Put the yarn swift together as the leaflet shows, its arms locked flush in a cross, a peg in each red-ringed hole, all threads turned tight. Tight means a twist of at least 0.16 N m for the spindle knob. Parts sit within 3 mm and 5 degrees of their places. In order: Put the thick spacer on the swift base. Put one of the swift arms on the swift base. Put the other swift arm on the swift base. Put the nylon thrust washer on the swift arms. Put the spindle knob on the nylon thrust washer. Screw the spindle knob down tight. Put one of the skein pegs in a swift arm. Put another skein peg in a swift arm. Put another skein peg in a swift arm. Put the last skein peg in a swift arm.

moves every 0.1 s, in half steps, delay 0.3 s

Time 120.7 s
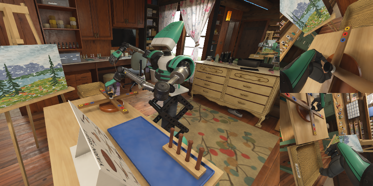C523 R435564602454587519462499408053t515513624i521580626m504581625r488581622l473583609e524550669 L446604495500600499600500491019t513476624i515429625m507455569r490459562l478459556e536578443

Lt495485498i505515497
Lt497484499i503515497
Lt499485499i501515497
Lt496496500i504504500
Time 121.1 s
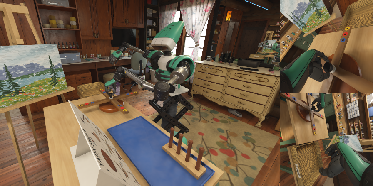C523 R435564602454587519462499408053t515513624i521580626m504581625r488581622l473583609e524550669 L446604495500600499600500492016t504474624i525431626m507455569r490459562l478459556e536578443

Lt496500500i504501500
Lt495502500i503499500
L500504500t499504500i499497500
Lt507507500i493493500
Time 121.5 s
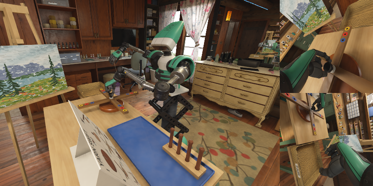C523 R435564602454587519462499408053t515513624i521580626m504581625r488581622l473583609e524550669 L446604495500600499600500492009t497470625i533436626m507455569r490459562l478459556e536578443

Lt515509500i485491499
Lt519508500i483492500
Lt513503499i487498499
Lt507496499i494505499
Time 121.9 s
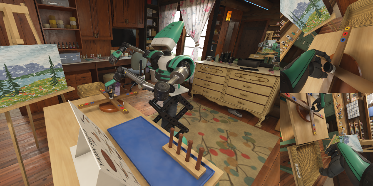C523 R435564602454587519462499408053t515513624i521580626m504581625r488581622l473583609e524550669 L446604495500600499600500492016t498474625i530431626m507455569r490459562l478459556e536578443

Lt503489498i499512498
Lt502488498i501513498
Lt499489498
Lt497489498i503511498
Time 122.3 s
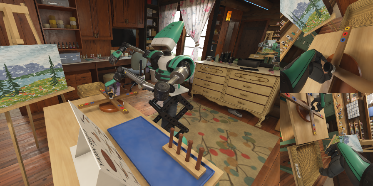C523 R435564602454587519462499408053t515513624i521580626m504581625r488581622l473583609e524550669 L446604495500600499600500491021t514478624i515428625m507455569r490459562l478459556e536578443

Lt496488498i505512498
Lt494487498i506512498
Lt494486499i506513498
Lt495485499i506514498
Lt496484499i504515498
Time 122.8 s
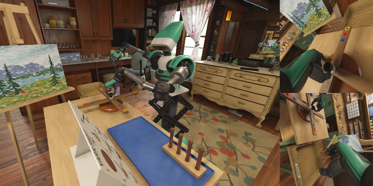C523 R435564602454587519462499408053t515513624i521580626m504581625r488581622l473583609e524550669 L446604495500600499600500492019t511476624i518429625m507455569r490459562l478459556e536578443

Lt499484499i502515497
Lt501485499i499514497
Lt496500500i504502500
Lt494504500i504499500
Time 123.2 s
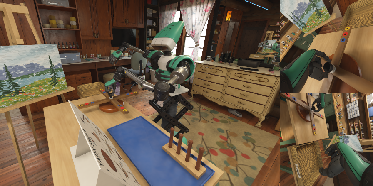C523 R435564602454587519462499408053t515513624i521580626m504581625r488581622l473583609e524550669 L446604495500600499600500492011t500470624i529434626m507455569r490459562l478459556e536578443

Lt497505500i503497500
Lt503507500i496494499
Lt512509500i488491499
Lt518509500i483492500
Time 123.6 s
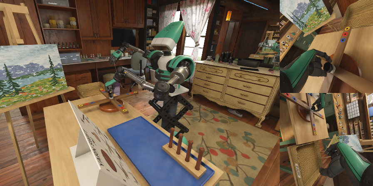C523 R435564602454587519462499408053t515513624i521580626m504581625r488581622l473583609e524550669 L446604495500600499600500492010t494470624i534435626m507455569r490459562l478459556e536578443

Lt516506499i485496500
Lt510499499i491502500
Lt504492499i497509499
Lt501488498i500513498
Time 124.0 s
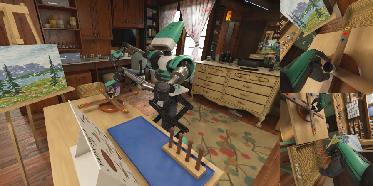C523 R435564602454587519462499408053t515513624i521580626m504581625r488581622l473583609e524550669 L446604495500600499600500492023t508479625i521426625m507455569r490459562l478459556e536578443

Lt499488498i502512498
Lt498489498
Lt496488498i504512498
Lt495488498i505512497
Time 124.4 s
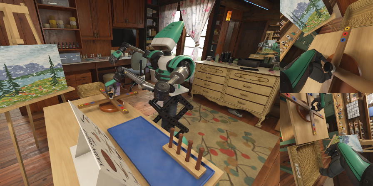C523 R435564602454587519462499408053t515513624i521580626m504581625r488581622l473583609e524550669 L446604495500600499600500491020t514477624i515429625m507455569r490459562l478459556e536578443

Lt494487498i506513497
Lt495485498i506514497
Lt496484499i505514498
Lt497484499i503515497
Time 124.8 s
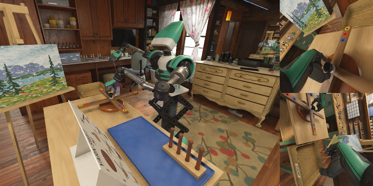C523 R435564602454587519462499408053t515513624i521580626m504581625r488581622l473583609e524550669 L446604495500600499600500492019t509476624i520430626m507455569r490459562l478459556e536578443

Lt500485499i501514497
Lt496497500i504504500
Lt495500500i504500500
Lt496502500i503498500
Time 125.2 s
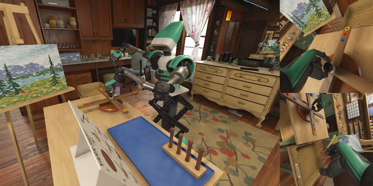C523 R435564602454587519462499408053t515513624i521580626m504581625r488581622l473583609e524550669 L446604495500600499600500492011t499470624i530435626m507455569r490459562l478459556e536578443

Lt501505500i499495500
Lt509508500i491492500
Lt516510500i484491500
Lt518508500i483494500
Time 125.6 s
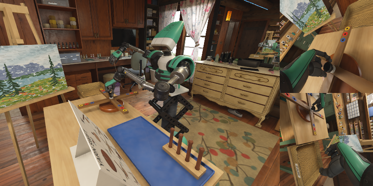C523 R435564602454587519462499408053t515513624i521580626m504581625r488581622l473583609e524550669 L446604495500600499600500492010t494470624i535435626m507455569r490459562l478459556e536578443

Lt512502499i489500499
Lt506494499i495507499
Lt502488498i499512498
Lt499488498i501512498
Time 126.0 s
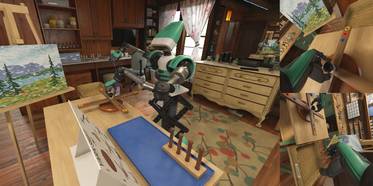C523 R435564602454587519462499408053t515513624i521580626m504581625r488581622l473583609e524550669 L446604495500600499600500492024t509479625i520426626m507455569r490459562l478459556e536578443

Lt498489498
Lt497489498i504511498
Lt496488498i505512498
Lt494487499i506513498
Lt494486499i506514498
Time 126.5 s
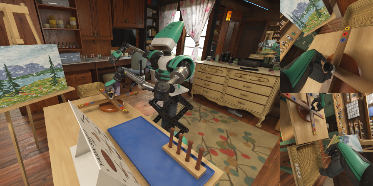C523 R435564602454587519462499408053t515513624i521580626m504581625r488581622l473583609e524550669 L446604495500600499600500491019t514477624i515429625m507455569r490459562l478459556e536578443

Lt495485498i505514497
Lt497484498i504515497
Lt499484499i502515497
Lt495496500i503505500
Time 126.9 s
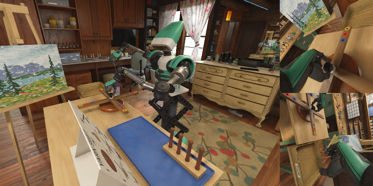C523 R435564602454587519462499408053t515513624i521580626m504581625r488581622l473583609e524550669 L446604495500600499600500492017t506475625i523431626m507455569r490459562l478459556e536578443

Lt495499500i503501500
Lt495501499i503499499
Lt499503500i501497500
Lt506507500i495493500
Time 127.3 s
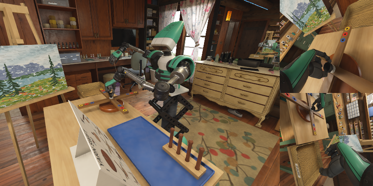C523 R435564602454587519462499408053t515513624i521580626m504581625r488581622l473583609e524550669 L446604495500600499600500492009t497470625i532436626m507455569r490459562l478459556e536578443

Lt514510500i487491500
Lt518509500i482492500
Lt515504500i486497500
Lt508497499i492504499
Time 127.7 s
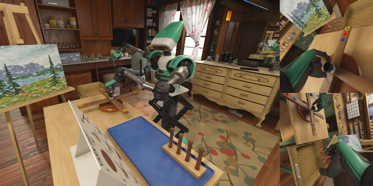C523 R435564602454587519462499408053t515513624i521580626m504581625r488581622l473583609e524550669 L446604495500600499600500492014t495473624i533433626m507455569r490459562l478459556e536578443

Lt503490498i498511498
Lt501487498i500513498
Lt499489498i502512498
Lt497489498i503512498
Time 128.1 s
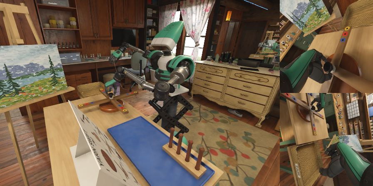C523 R435564602454587519462499408053t515513624i521580626m504581625r488581622l473583609e524550669 L446604495500600499600500492023t514479624i515427626m507455569r490459562l478459556e536578443

Lt496489498i505512498
Lt495488498i506512497
Lt494486498i506513497
Lt495485499i506514497
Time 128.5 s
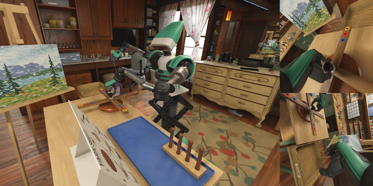C523 R435564602454587519462499408053t515513624i521580626m504581625r488581622l473583609e524550669 L446604495500600499600500492020t513477624i516429625m507455569r490459562l478459556e536578443

Lt496484499i504515498
Lt498484499i503515497
Li500515497
Lt496499500i503503500
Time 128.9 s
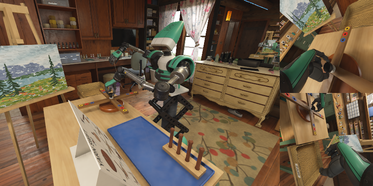C523 R435564602454587519462499408053t515513624i521580626m504581625r488581622l473583609e524550669 L446604495500600499600500492015t503473624i526432625m507455569r490459562l478459556e536578443

Lt495504500i504499500
Lt496505500i503498500
Lt502507500i498495499
Lt511509500i490492500
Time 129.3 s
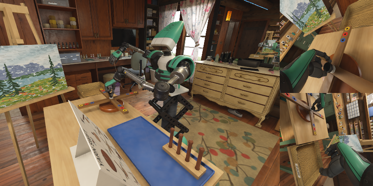C523 R435564602454587519462499408053t515513624i521580626m504581625r488581622l473583609e524550669 L446604495500600499600500492007t496468624i533436626m507455569r490459562l478459556e536578443

Lt517509500i483491500
Lt517507500i484494500
Lt511500499i490501499
Lt505492499i496508499
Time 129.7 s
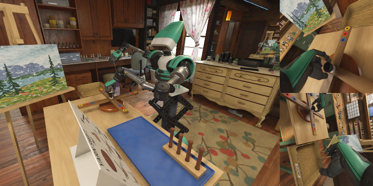C523 R435564602454587519462499408053t515513624i521580626m504581625r488581622l473583609e524550669 L446604495500600499600500492019t501476625i528429625m507455569r490459562l478459556e536578443

Lt502487498i500513498
Lt498488498i501512498
Li502511498
Lt496489498i503511498
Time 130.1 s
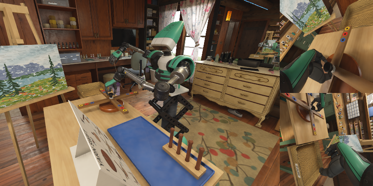C523 R435564602454587519462499408053t515513624i521580626m504581625r488581622l473583609e524550669 L446604495500600499600500491021t515477624i515428625m507455569r490459562l478459556e536578443

Lt495488498i505512498
Lt494487498i506513498
Lt494486499i506514498
Lt495484499i505514498
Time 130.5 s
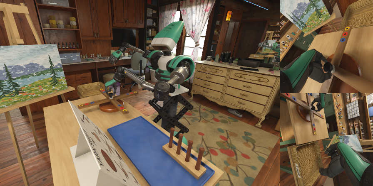C523 R435564602454587519462499408053t515513624i521580626m504581625r488581622l473583609e524550669 L446604495500600499600500492019t512477624i516429625m507455569r490459562l478459556e536578443

Lt497484499i504515497
Lt499484499i502515497
Lt496496499i504504499
Lt496500500i504501500
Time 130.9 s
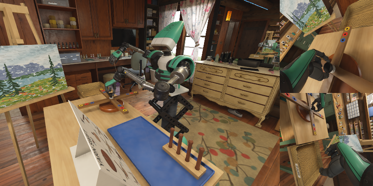C523 R435564603454587519462499408053t515513624i521580626m504581625r488581622l473583609e524550669 L446604495500600499600500492014t502473625i527433626m507455569r490459562l478459556e536578443

Lt495502499i503498500
Lt499504500i500496500
L500504500t507508500i493492500
Lt515509501i485491500
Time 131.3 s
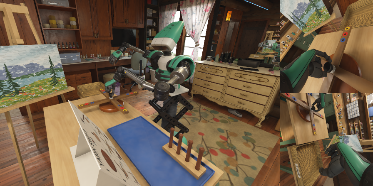C523 R435564602454587519462499408053t515513624i521580626m504581625r488581622l473583609e524550669 L446604495500600499600500492009t495470624i534436626m507455569r490459562l478459556e536578443

Lt518508500i482493500
Lt513503499i487499499
Lt507495499i494506499
Lt503489498i499511498
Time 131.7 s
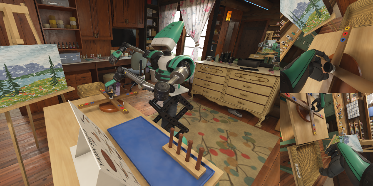C523 R435564602454587519462499408053t515513624i521580626m504581625r488581622l473583609e524550669 L446605495500600499600500492022t504478625i524427626m507455569r490459562l478459556e536578443

Lt502487498i501512498
Lt499489498i502511498
Lt497489498i503511498
Lt496488498i505512498
Lt495487498i506512498
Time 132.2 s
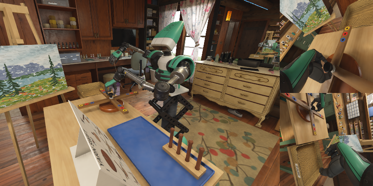C523 R435564602454587519462499408053t515513624i521580626m504581625r488581622l473583609e524550669 L446605495500600499600500491020t514477624i515429625m507455569r490459562l478459556e536578443

Lt494486499i506513498
Lt495485499i505514498
Lt497484499i504515498
Lt499484499i502515497
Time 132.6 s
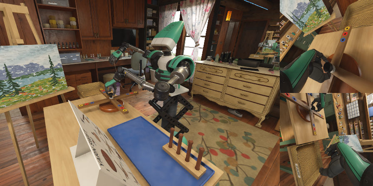C523 R435564602454587519462499408053t515513624i521580626m504581625r488581622l473583609e524550669 L446604495500600499600500492018t509476624i520430625m507455569r490459562l478459556e536578443

Lt501485499
Lt496498499i503502499
Lt495501499i504499499
Lt497503500i502498500
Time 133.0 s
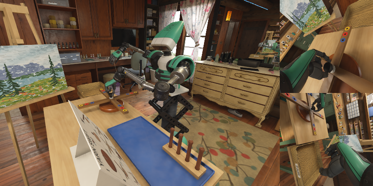C523 R435564602454587519462499408053t515513624i521580626m504581625r488581622l473583609e524550669 L446604495500600499600500492011t499471625i530435626m507455569r490459562l478459556e536578443

Lt503507500i496494500
Lt512509500i488491500
Lt518509500i483491500
Lt516505500i485496500
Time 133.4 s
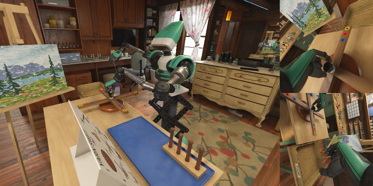C523 R435564602454587519462499408053t515513624i521580626m504581625r488581622l473583609e524550669 L446605495500600499600500492011t494471624i535435625m507455569r490459562l478459556e536578443

Lt510499500i491503500
Lt504491499i497510499
Lt502487498i500513498
Lt499488498i502512498
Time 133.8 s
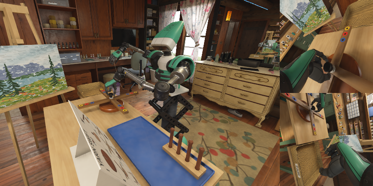C523 R435564602454587519462499408053t515513624i521580626m504581625r488581622l473583609e524550669 L446604495500600499600500492025t511480624i518425626m507455569r490459562l478459556e536578443

Lt498489498i503511498
Lt496489498i504512498
Lt495488498i505512497
Lt494487498i506513497
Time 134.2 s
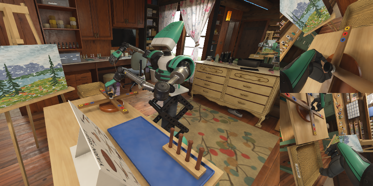C523 R435564602454587519462499408053t515513624i521580626m504581625r488581622l473583609e524550669 L446605495500600499600500491020t514477624i515429626m507455569r490459562l478459556e536578443

Lt495485498i507514497
Lt496484498i505514497
Lt498484499i503515497
Lt500485499i500514497
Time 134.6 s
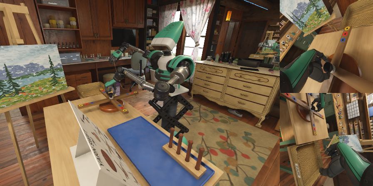C523 R435564602454587519462499408053t515513624i521580626m504581625r488581622l473583609e524550669 L446605495500600499600500492018t506475624i522430626m507455569r490459562l478459556e536578443

Lt496498500i503504500
Lt495503500i504500500
Lt496504500i504498500
Lt500506500i499495500
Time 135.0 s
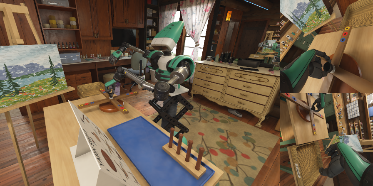C523 R435564602454587519462499408053t515513624i521580626m504581625r488581622l473583609e524550669 L446605495500600499600500492007t499467624i531436625m507455569r490459562l478459556e536578443

Lt508509500i491492500
Lt516510500i484491500
Lt518508500i483494500
Lt513501500i489500500
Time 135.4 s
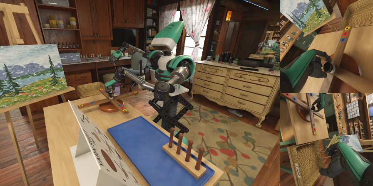C523 R435564602454587519462499408053t515513624i521580626m504581625r488581622l473583609e524550669 L446604495500600499600500492013t495472624i534433626m507455569r490459562l478459556e536578443

Lt506493499i495507499
Lt502488498i499512498
Lt498488498i501512498
Li502511498
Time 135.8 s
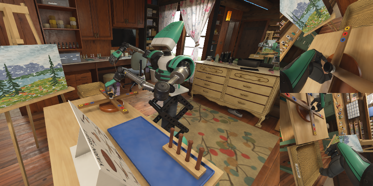C523 R435564602454587519462499408053t515513624i521580626m504581625r488581622l473583609e524550669 L446604495500600499600500491024t514480624i515426626m507455569r490459562l478459556e536578443

Lt497489498i504511498
Lt496488498i505512498
Lt495487498i506513497
Lt494486498i506513497
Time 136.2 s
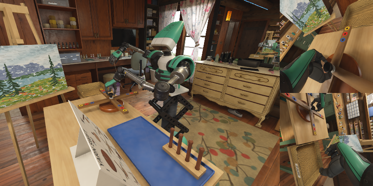C523 R435564602454587519462499408053t515513624i521580626m504581625r488581622l473583609e524550669 L446605495500600499600500492020t513477624i515429625m507455569r490459562l478459556e536578443

Lt495484498i505514497
Lt497484499i504515498
Lt499484499
Lt496495500i504505500
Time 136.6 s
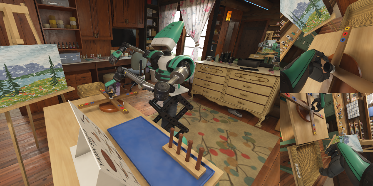C523 R435564602454587519462499408053t515513624i521580626m504581625r488581622l473583609e524550669 L446605495500600499600500492016t505475624i524431625m507455569r490459562l478459556e536578443

Lt495499500i503501500
Lt495501499i504499499
Lt498503500i501497499
Lt506507500i495493499
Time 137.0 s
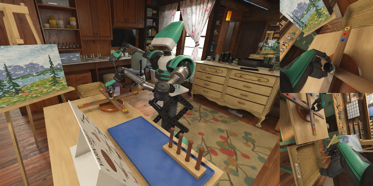C523 R435564602454587519462499408053t515513624i521580626m504581625r488581622l473583609e524550669 L446604495500600499600500492010t497470625i532436626m507455569r490459562l478459556e536578443

Lt514510500i487491500
Lt518508500i482492500
Lt515504499i486497500
Lt508497499i492504499
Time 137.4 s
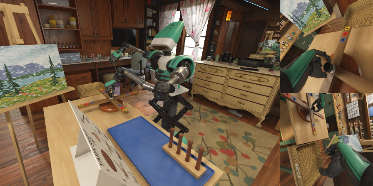C523 R435564602454587519462499408053t515513624i521580626m504581625r488581622l473583609e524550669 L446605495500600499600500492016t497474625i531431625m507455569r490459562l478459556e536578443

Lt503490499i498511499
Lt501487498i500513498
Lt498489498i502511498
Lt497489498i503511498
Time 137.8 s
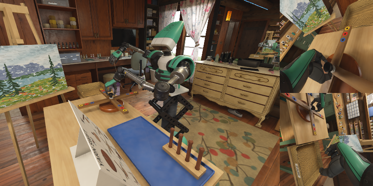C523 R435564602454587519462499408053t515513624i521580626m504581625r488581622l473583609e524550669 L446605495500600499600500491022t514478624i515428625m507455569r490459562l478459556e536578443

Lt496489498i505511498
Lt495488498i506512498
Lt494486498i506513497
Lt495485499i506514498
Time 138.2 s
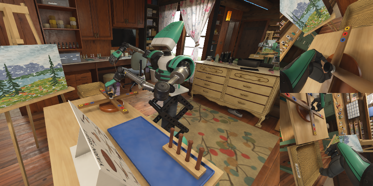C523 R435564602454587519462499408053t515513624i521580626m504581625r488581622l473583609e524550669 L446604495500600499600500492019t512477624i516429625m507455569r490459562l478459556e536578443

Lt496484499i504515498
Lt498484499i502515498
Lt500485499i500514497
Lt496497500i503503499
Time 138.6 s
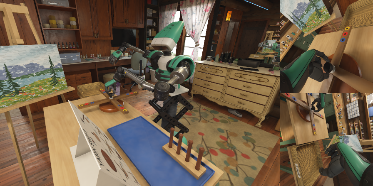C523 R435564602454587519462499408053t515513624i521580626m504581625r488581622l473583609e524550669 L446604495500600499600500492015t503474625i526432626m507455569r490459562l478459556e536578443

Lt495501499i504499499
hold
Lt502506500i498495500
Lt511509500i490491500
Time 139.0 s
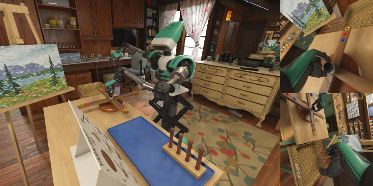C523 R435564602454587519462499408053t515513624i521580626m504581625r488581622l473583609e524550669 L446604495500600499600500492009t496470624i533436626m507455569r490459562l478459556e536578443

Lt518510500i483491500
Lt517507500i483494500
Lt511500500i490501500
Lt505492499i496508499
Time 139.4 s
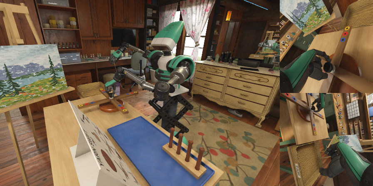C523 R435564602454587519462499408053t515513624i521580626m504581625r488581622l473583609e524550669 L446605495500600499600500492019t501476624i528429625m507455569r490459562l478459556e536578443

Lt502487498i500513498
Lt499488498i502512498
Lt498489498
Lt497489498i504512498
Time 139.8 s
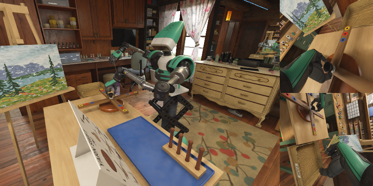C523 R435564602454587519462499408053t515513624i521580626m504581625r488581622l473583609e524550669 L446605495500600499600500492021t514478624i515428625m507455569r490459562l478459556e536578443

Lt495488498i505512498
Lt494487498i506513497
Lt494485498i506514497
Lt496484499i505515497
